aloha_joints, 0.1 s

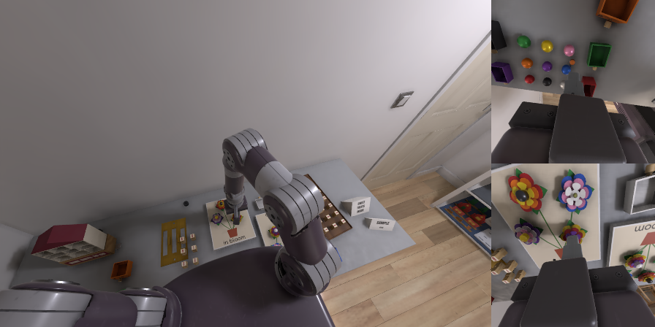R joints -19 35 38 100 0 8 21, 364 -86 75, -1 0 -100, -3 -100 1, 0. L joints 72 19 51 95 1 15 -73, 162 492 113, 0 0 -100, -1 -100 0, 0. Torso joints 815. Base. Head -17 50. Camera 15 -21 867, 62 -19 -76, -30 -96 0
[1.251, 0.332, 0.891, 1.657, 0.014, 0.256, -1.270, 0.00, -0.325, 0.608, 0.661, 1.743, -0.007, 0.138, 0.359, 0.00, 0.815, 0.000, 0.000, 0.000, -0.300, 0.869]

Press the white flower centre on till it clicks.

[1.250, 0.332, 0.891, 1.656, 0.013, 0.256, -1.269, 0.00, -0.325, 0.625, 0.665, 1.731, -0.007, 0.130, 0.359, 0.00, 0.815, 0.000, 0.000, 0.000, -0.298, 0.869]
